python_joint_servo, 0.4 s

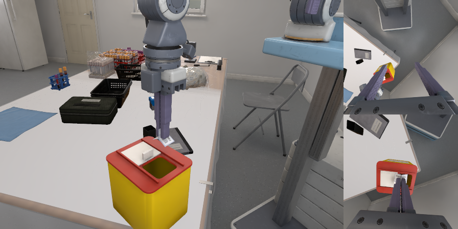R joints -6 56 74 0 50 -10, 813 -126 223, -1 0 -100, -29 96 0, 2. L joints -23 7 107 0 65 23, 608 43 464, 0 0 -100, 0 100 0, 80. Torso joints 824. Camera 1004 221 457, -47 -77 -44, -86 51 3
right.servo_j([-0.112, 0.982, 1.291, -0.004, 0.877, -0.179])
right.gripper.move(0.002)
left.servo_j([-0.409, 0.128, 1.871, -0.001, 1.142, 0.410])
left.gripper.move(0.080)
torso.move(0.824)

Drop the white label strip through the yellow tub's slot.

right.servo_j([-0.156, 1.092, 1.155, -0.004, 0.893, -0.111])
